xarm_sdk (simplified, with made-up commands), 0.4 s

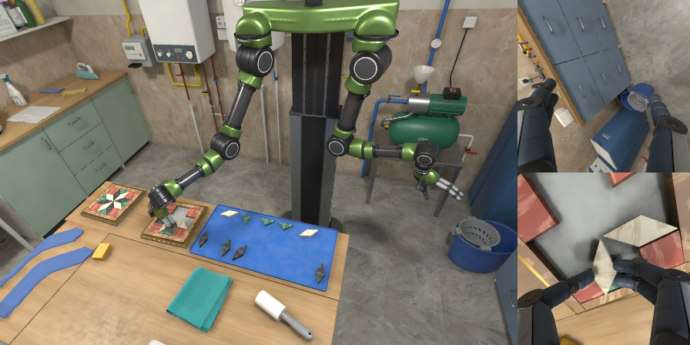R 553 -546 879, 1 0 -100, 36 93 0, 23, tips 0 -20 129, 12 20 131, -12 20 131. L 156 584 952, 17 68 -71, -48 -58 -66, 126, tips 0 75 145, 12 -74 147, -12 -74 147. Base. Camera 1182 211 1874, -70 -30 -65, -32 94 -9
right.set_servo_cartesian([553.1, -545.9, 878.6, -180.0, 0.4, 159.1])
right.set_gripper_position(156)
right.move_thumb(0.0, -20.2, 128.6)
right.move_index(11.5, 19.8, 130.6)
right.move_middle(-11.5, 20.4, 130.6)
left.set_servo_cartesian([156.1, 583.8, 952.1, -137.1, 13.2, -27.9])
left.set_gripper_position(850)
left.move_thumb(0.0, 75.2, 145.4)
left.move_index(11.5, -74.1, 146.5)
left.move_middle(-11.5, -74.1, 146.5)
base.move(0.0, 0.0, 0.0)

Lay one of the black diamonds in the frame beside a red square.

right.set_servo_cartesian([555.6, -514.2, 896.2, -180.0, 0.4, 161.2])
right.set_gripper_position(244)
right.move_thumb(0.0, -26.9, 129.6)
right.move_index(11.5, 26.3, 130.6)
right.move_middle(-11.5, 26.9, 130.5)
left.set_servo_cartesian([156.1, 583.7, 952.2, -137.1, 13.1, -27.9])
base.move(0.0, 0.1, 0.0)
